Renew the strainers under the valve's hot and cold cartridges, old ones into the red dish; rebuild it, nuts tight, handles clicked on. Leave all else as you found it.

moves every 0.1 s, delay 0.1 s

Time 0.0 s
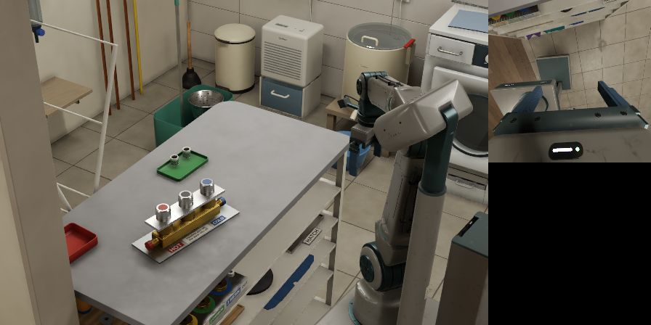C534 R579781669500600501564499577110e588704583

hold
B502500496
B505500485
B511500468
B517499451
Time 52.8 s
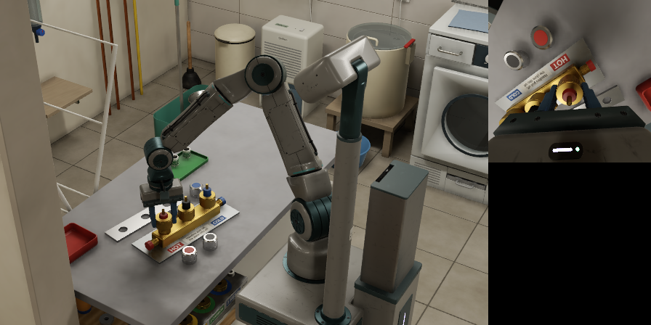C534 R441833673500600500404500471046e512722684

R500479500500523500500
R501466499500537500500
R501461499500547500500
R498462498500552500500
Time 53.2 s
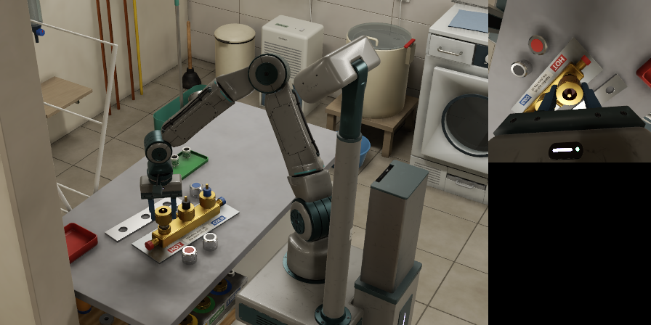C534 R442826673500600500400500499046e515718678

R495470494500553500500
R488487486500554500500
R480503477500554500500
R473518470500554499500
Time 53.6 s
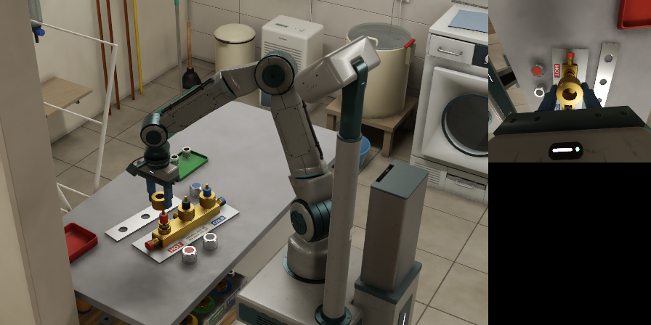C534 R439814671499600500425500567046e517712667

R470527467500554500500
R471534467501554500500
R473538470501554500500
R477540475500554500500
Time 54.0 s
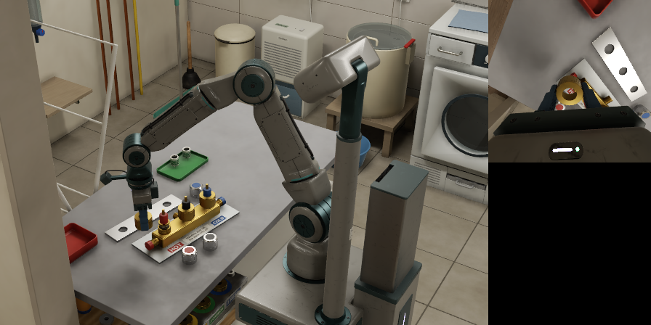C534 R428824658500600500491500600046e502717663

R481541480500552501500e466519487
R489537487500544501500
R494532493500532500500
R498524498500518500500
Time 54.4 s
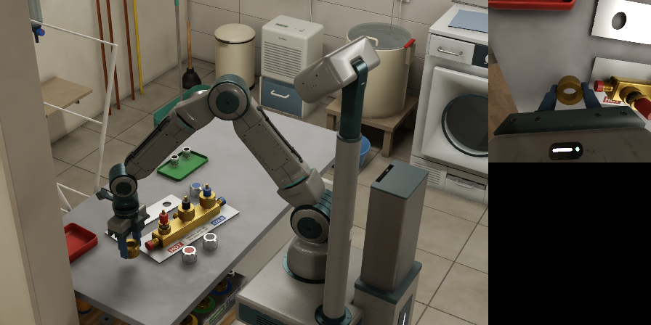C534 R420841649500600500557500582046e488725658

R500516500
R501508500
hold
R500500500
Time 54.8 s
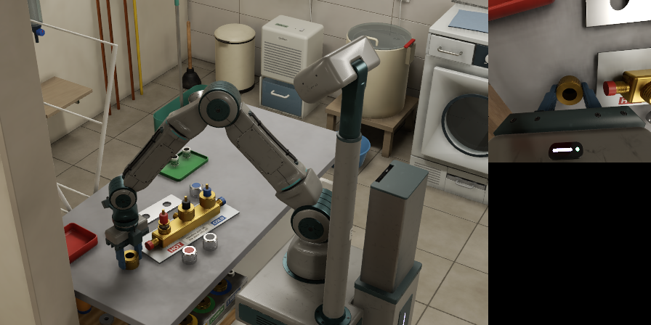C534 R420848649500600500569500572046e483728656

hold
hold
R500500500500500500514
hold
hold
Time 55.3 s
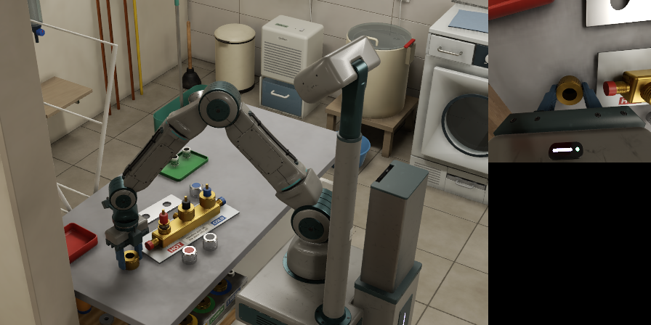C534 R420848649500600500569500572060e483728656

hold
R500493500
R500481500
R501467501
R503458503
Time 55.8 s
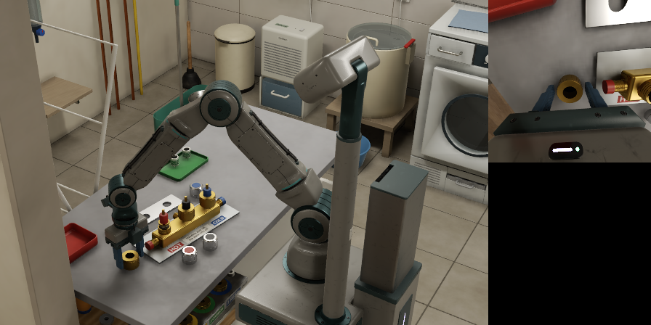C534 R420845649500600500569500572060e485727656

R507455508
R513456515
R521460523
R528466530
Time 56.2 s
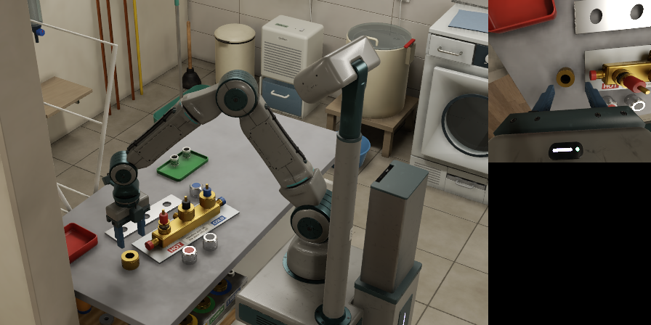C534 R422828652500600500569500572060e495719655

R532473535
R534482538
R530492535
R523501527
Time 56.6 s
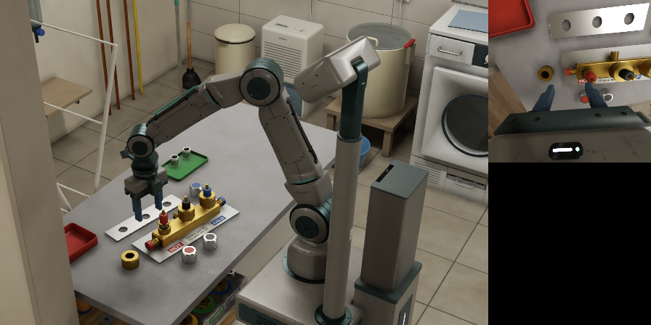C534 R435816665500600500569500572060e510712655

R514505516
R507504507
hold
hold
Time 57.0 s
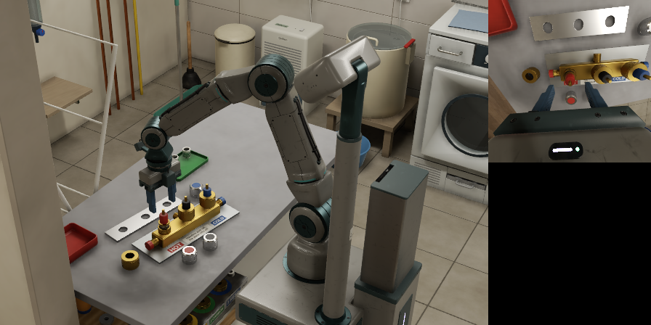C534 R442817673500600500569500572060e514710656

hold
R500509500500500500482
R500519500
R500525500
R499525500
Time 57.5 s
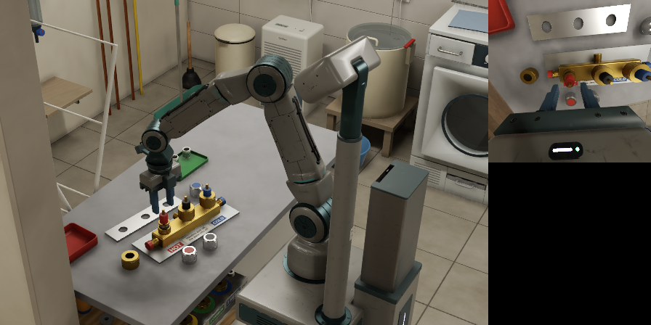C534 R442821673500600500569500572042e512711657

R500520500
R500515500
R500507500
hold
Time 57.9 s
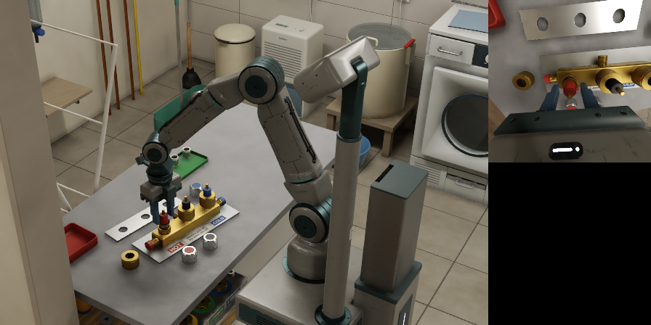C534 R441829673500600500569500572042e508713659

R500500500
hold
hold
R500500500500500500460
R500500500500500500460
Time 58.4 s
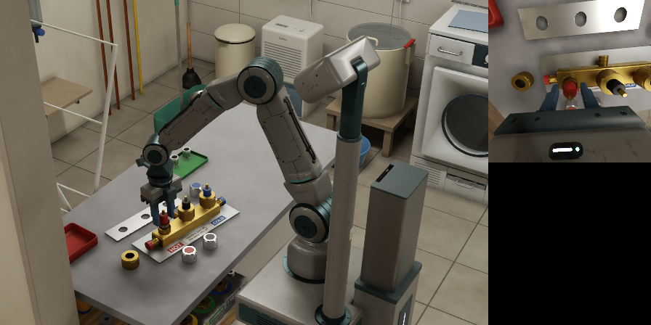C534 R442830673500600500569500572042e508714660

R500500500500500500476
hold
R500494500
R500486500
R500479498
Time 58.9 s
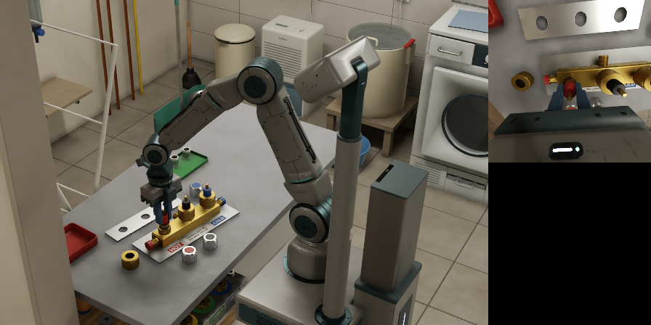C534 R442829673500600500569500572022e508713659

R501478492
R503486481
R505500467
R506513457e499499491
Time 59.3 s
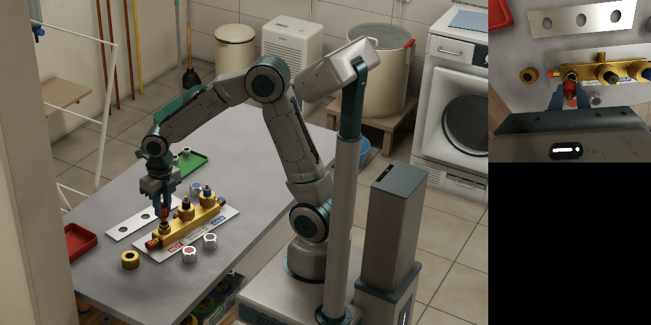C534 R442822670500600500569500572022e512711656

R506522452
R507527454
R506530458
R505530465
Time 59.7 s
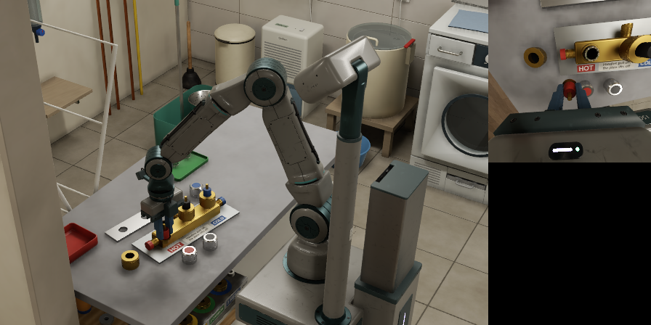C534 R444829651500600500569500572022e510711652

R503528475
R502524485
R501519493
R501512498
